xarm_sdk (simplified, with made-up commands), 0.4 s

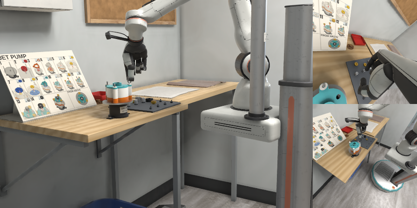R 495 286 974, 1 2 -100, 80 -60 -1, 16, tips 24 40 155, 25 93 156, 9 62 105, -14 57 94, -30 55 85. Base. Camera -777 1357 1174, 71 -68 -18, -70 -72 -2
arm.set_servo_cartesian([494.9, 286.4, 974.4, -179.6, -1.1, 53.3])
arm.set_gripper_position(101)
arm.move_thumb(24.4, 40.1, 155.1)
arm.move_index(24.5, 93.3, 156.2)
arm.move_middle(8.7, 61.8, 105.2)
arm.move_ring(-13.9, 57.0, 93.7)
arm.move_little(-29.9, 55.3, 84.9)
base.move(0.0, 0.0, 0.0)

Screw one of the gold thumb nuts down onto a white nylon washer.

arm.set_servo_cartesian([576.8, 259.9, 923.5, -181.6, -0.1, 29.9])
arm.move_thumb(24.4, 39.8, 155.1)
arm.move_index(24.5, 93.1, 156.1)
arm.move_middle(8.7, 62.0, 105.5)
arm.move_little(-30.0, 55.5, 84.5)
base.move(0.0, -0.1, 0.0)
